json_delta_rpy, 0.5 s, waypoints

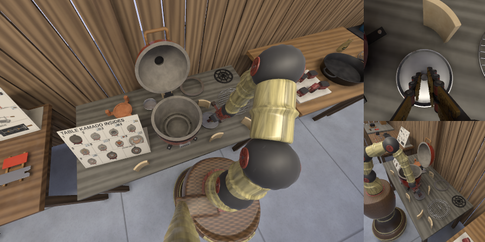R 491 -52 28, 28 15 -95, 49 -87 1, 15. Base. Camera 38 186 937, 45 -3 -89, -6 -100 0

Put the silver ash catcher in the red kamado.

{"arm": {"position": {"x": -7.6, "y": -21.2, "z": 85.1}, "rotation": {"roll": 0.6, "pitch": 0.0, "yaw": 0.3}, "grip": 0.00}}
